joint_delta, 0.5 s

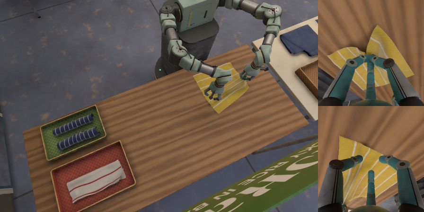R joints 100 21 -105 70 133 -100 -105, 605 -137 93, 0 0 -100, -100 -4 0, 44, tips 0 -31 147, 25 16 147, -25 15 147. L joints 106 20 -114 74 -98 93 24, 590 133 97, 0 0 -100, 100 5 0, 0, tips 0 3 147, 3 -7 147, -7 -5 143. Torso joints 257. Base. Camera 933 -688 1203, -34 16 -93, 42 91 1

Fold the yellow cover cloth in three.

R470478498479473526487502i502500500m498501500 L490500498502494490511514t500481488i479517482m515509490 B500500500
